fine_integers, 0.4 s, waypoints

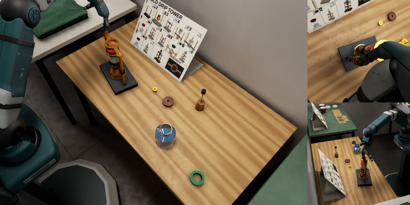R 607 306 306, -14 59 -80, 19 -77 -60, 96, tips 15 -13 123, 23 102 126, 6 107 125. Base. Camera 156 -549 966, 39 41 -82, 72 -69 0
60656,30612,30594,-24796,-3016,979,9600,1509,-1253,12291,2330,10153,12563,609,10715,12535,0,0,0

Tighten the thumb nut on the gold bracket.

64359,29938,30110,-23706,8561,-2908,9600,1512,-1177,12316,2358,10575,12394,748,11431,12473,10,0,-2
